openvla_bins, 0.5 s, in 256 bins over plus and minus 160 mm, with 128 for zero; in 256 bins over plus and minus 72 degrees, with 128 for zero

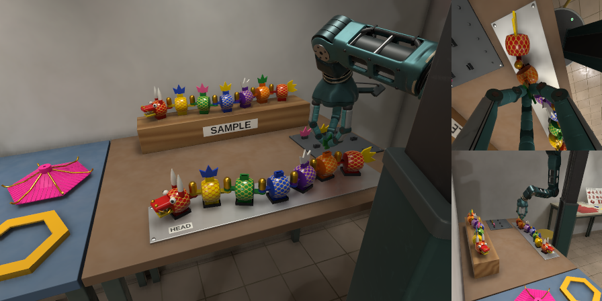R 252 -29 640, 4 88 47, -58 40 -71, 2, tips 0 -8 151, 11 6 153, -6 4 152. Base. Camera 1187, -5 -88 -47

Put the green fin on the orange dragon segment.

128 130 131 120 132 122 0 128 128 128 128 128 128 128 128 128 128 128 128
